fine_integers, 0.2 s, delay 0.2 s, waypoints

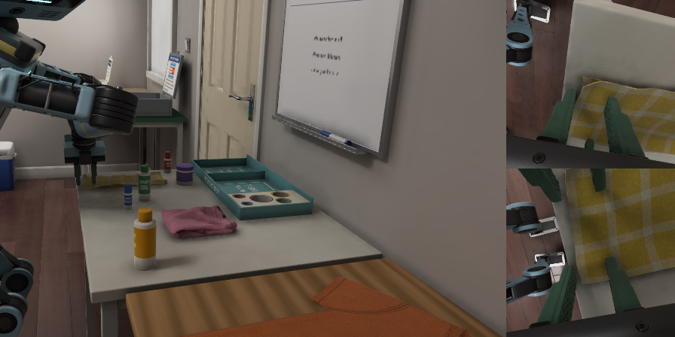R 314 -11 807, 1 23 -97, 100 5 3, 33. L 314 79 807, 6 -31 -95, 100 5 5, 32. Base. Camera 328 -1443 1248, 33 91 -26, 94 -32 7
31371,-1117,80720,-20457,-21632,-2723,3295,31407,7857,80720,19820,20705,-2714,3211,0,0,0

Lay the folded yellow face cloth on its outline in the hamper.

31329,-1128,79944,-20437,-21622,-2696,3295,31416,7864,80081,19855,20668,-2687,3211,14,-38,0
